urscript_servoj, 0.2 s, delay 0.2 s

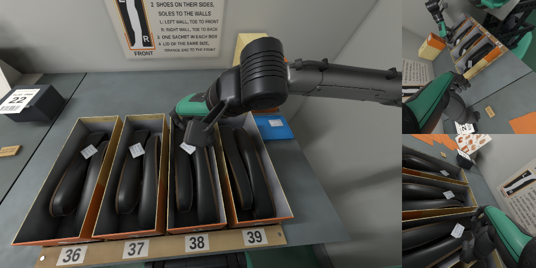R joints 97 48 -80 136 66 -69 44, 393 -8 109, 0 -1 -100, 68 73 0, 31, tips 16 15 108, 16 78 110, 6 44 66, -10 41 59, -22 41 52. L joints 103 96 -57 100 117 -110 -74, 364 468 260, 12 28 -95, -8 96 27, 63, tips 15 -7 124, 21 -86 126, 4 -86 125, -13 -86 122, -28 -89 109. Torso joints 172. Base. Head -5 41. Camera 176 -6 405, 60 -6 -80, -8 -100 2
servoj([1.6929, 0.8343, -1.4000, 2.3708, 1.1578, -1.2089, 0.7662]) # right
rq_move(173) # right
set_thumb([0.016, 0.015, 0.108]) # right
set_index([0.016, 0.078, 0.110]) # right
set_middle([0.006, 0.044, 0.066]) # right
set_ring([-0.010, 0.041, 0.059]) # right
set_little([-0.022, 0.041, 0.052]) # right
servoj([1.7921, 1.6683, -1.0008, 1.7415, 2.0474, -1.9125, -1.2837]) # left
rq_move(86) # left
set_thumb([0.015, -0.007, 0.124]) # left
set_index([0.021, -0.086, 0.126]) # left
set_middle([0.004, -0.086, 0.125]) # left
set_ring([-0.013, -0.086, 0.122]) # left
set_little([-0.028, -0.089, 0.109]) # left
set_torso([0.172])
set_base([0.000, 0.000, 0.0000])
set_head([-0.0797, 0.7107])

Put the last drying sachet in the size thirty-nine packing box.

servoj([1.6806, 1.1303, -1.2883, 2.3036, 1.5251, -1.1430, 0.1295]) # right
rq_move(164) # right
set_thumb([0.016, 0.013, 0.110]) # right
set_index([0.016, 0.081, 0.111]) # right
set_middle([0.006, 0.044, 0.074]) # right
set_ring([-0.010, 0.039, 0.064]) # right
set_little([-0.021, 0.040, 0.057]) # right
servoj([1.7914, 1.6683, -1.0016, 1.7405, 2.0470, -1.9118, -1.2854]) # left
